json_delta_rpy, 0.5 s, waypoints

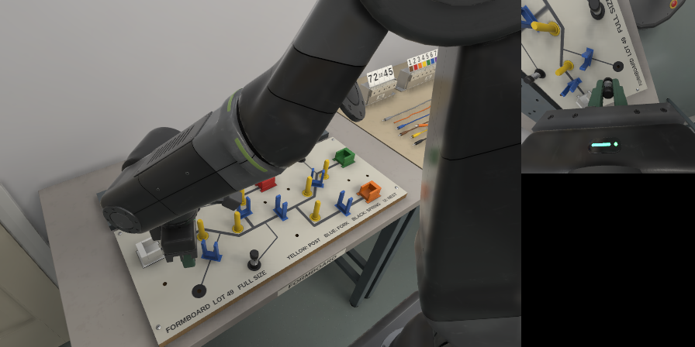R 428 234 88, 0 -1 -100, -92 39 -1, 16. Base. Camera 100 306 591, 60 -41 -69, -55 -83 2

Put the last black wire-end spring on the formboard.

{"arm": {"position": {"x": -28.1, "y": 2.6, "z": -44.9}, "rotation": {"roll": 0.1, "pitch": 0.3, "yaw": 0.0}, "grip": 0.00}, "base": {"forward": 0.1, "left": -0.1, "turn_left": 0.0}}
